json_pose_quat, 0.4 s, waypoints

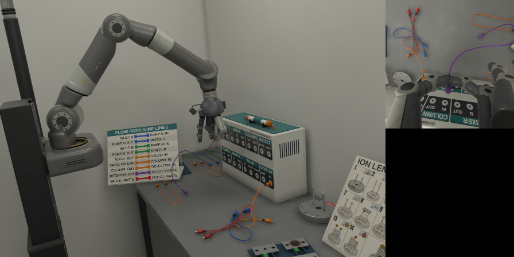R 624 -115 268, 1 -9 -100, -5 99 -9, 0, tips 0 -13 158, 30 95 176, 0 8 160, -30 95 176. Base. Camera 2 -1414 689, 36 90 -25, 91 -40 -11
{"arm": {"position": [0.624, -0.115, 0.268], "rotation": [0.002, -0.027, 0.999, -0.044], "gripper": 0.000, "thumb": [0.000, -0.013, 0.158], "index": [0.030, 0.095, 0.176], "middle": [0.000, 0.008, 0.160], "ring": [-0.030, 0.095, 0.176]}, "base": [0.000, 0.000, 0.000]}

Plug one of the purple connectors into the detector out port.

{"arm": {"position": [0.670, -0.146, 0.166], "rotation": [0.022, -0.032, 0.992, -0.124], "thumb": [0.000, -0.006, 0.154], "middle": [0.000, -0.004, 0.153]}}
